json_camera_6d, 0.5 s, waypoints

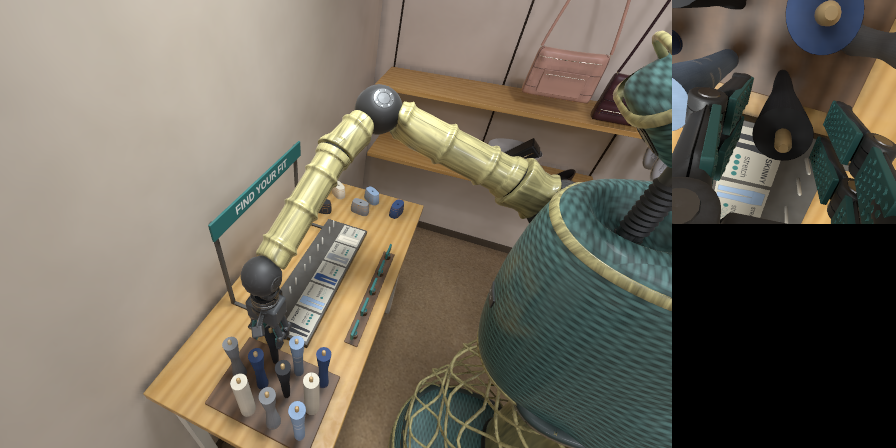R -169 282 886, -4 74 67, -92 -29 26, 56. Camera 963, 4 -74 -67
{"arm": {"position": [-0.169, 0.282, 0.886], "rotation": [-0.390, 0.606, -0.693, -0.920, -0.290, 0.264], "gripper": 0.056}}

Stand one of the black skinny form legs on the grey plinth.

{"arm": {"position": [-0.168, 0.282, 0.885], "rotation": [-0.390, 0.605, -0.694, -0.920, -0.291, 0.263], "gripper": 0.016}}
